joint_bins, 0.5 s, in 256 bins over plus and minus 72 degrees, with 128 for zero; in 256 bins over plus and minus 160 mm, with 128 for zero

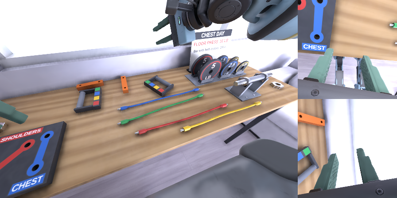R joints 165 54 -109 114 77 -45 -38, 606 -188 308, 79 37 -48, 47 14 87, 32. L joints 152 59 -91 115 120 -94 60, 430 238 213, 0 -21 -98, 0 -98 21, 48. Torso joints 303. Base. Head -18 46. Camera 223 -25 404, 66 -22 -72, -31 -95 0

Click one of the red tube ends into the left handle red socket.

106 125 160 129 178 47 146 75 128 128 128 128 128 128 128 112 128 128 128 128 128 128
